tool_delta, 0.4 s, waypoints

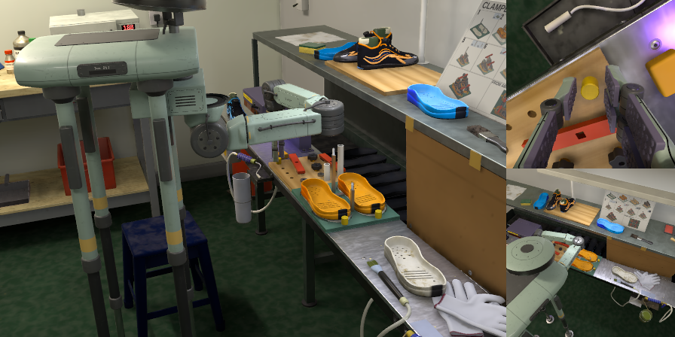R 47 810 2066, 0 100 -1, 24 0 97, 30. Base. Camera 859, -2 38 92, 100 5 0

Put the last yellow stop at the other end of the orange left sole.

R500500500500501501485
